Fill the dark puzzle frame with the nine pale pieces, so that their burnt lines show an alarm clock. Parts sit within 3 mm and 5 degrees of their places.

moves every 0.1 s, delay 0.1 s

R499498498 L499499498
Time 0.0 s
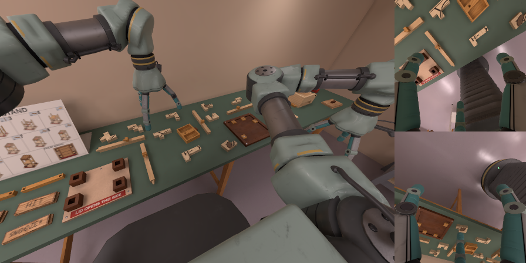C544 R615588329500600500408500461142t500418647i571541647m429541647e550542349 L465567350500600500592500539142t500582647i571459647m429459647e421515294

B500500502
B502500509
B504501518
R499499500 B505501528
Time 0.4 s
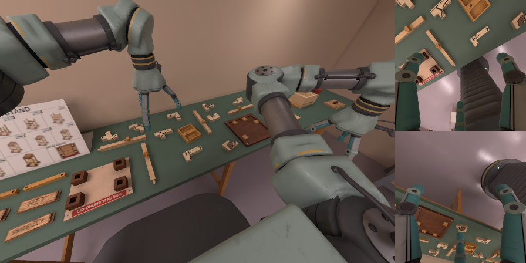C544 R615588329500600500408500461142t500418647i571541647m429541647e551542348 L464566350500600500592500539142t500582647i571459647m429459647e421515295

B507501537
B508502546
B510502553
R499498498 B511502560
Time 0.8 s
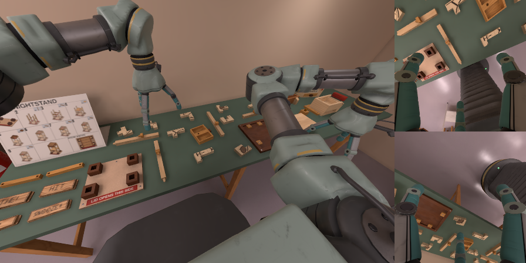C544 R615588329500600500408500461142t500418647i571541647m429541647e552542347 L464567350500600500592500539142t500582647i571459647m429459647e422515296

B513502566
B513503572
B514504576
B515504580
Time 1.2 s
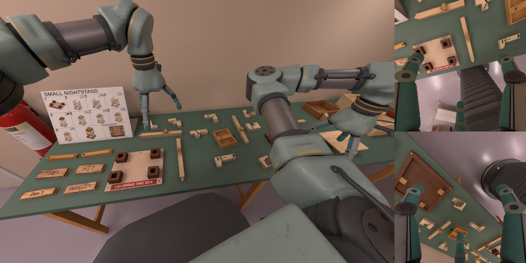C544 R615588329500600500408500461142t500418647i571541647m429541647e553542346 L464567350500600500592500539142t500582647i571459647m429459647e422515296

B515504582
B515504584
B516504584
B516503583
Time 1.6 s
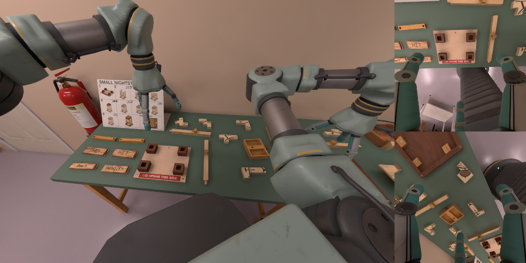C544 R615588329500600500408500461142t500418647i571541647m429541647e554542346 L464567350500600500592500539142t500582647i571459647m429459647e423515296

B515503582
B514503579
B514503575
B513503570
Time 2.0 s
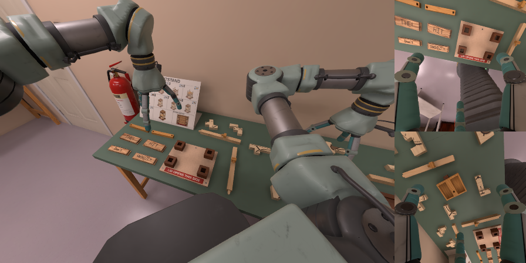C544 R615588329500600500408500461142t500418647i571541647m429541647e554542346 L464567349500600500592500539142t500582647i571459647m429459647e423515296

B512503564
B510503558
B509502550
B508501542
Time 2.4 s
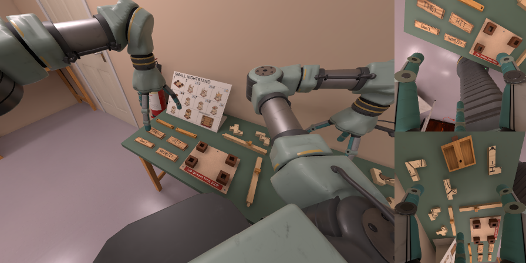C544 R616588329500600500408500461142t500418647i571541647m429541647e553542347 L465567349500600500592500539142t500582647i571459647m429459647e422515295

B507501534
B505501525
B503501516
hold
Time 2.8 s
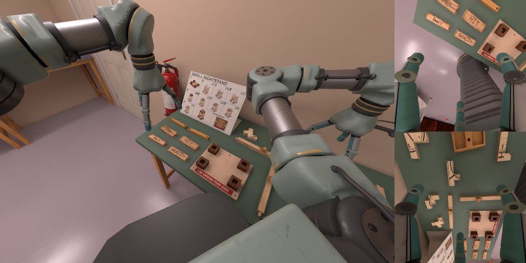C544 R616588329500600500408500461142t500418647i571541647m429541647e551542348 L465567349500600500592500539142t500582647i571459647m429459647e421515294

hold
hold
hold
hold
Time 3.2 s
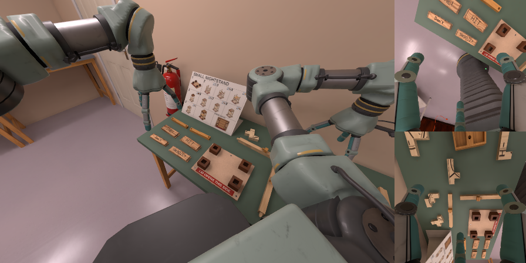C544 R616588329500600500408500461142t500418647i571541647m429541647e550542349 L465567350500600500592500539142t500582647i571459647m429459647e421515295

hold
hold
hold
hold
hold
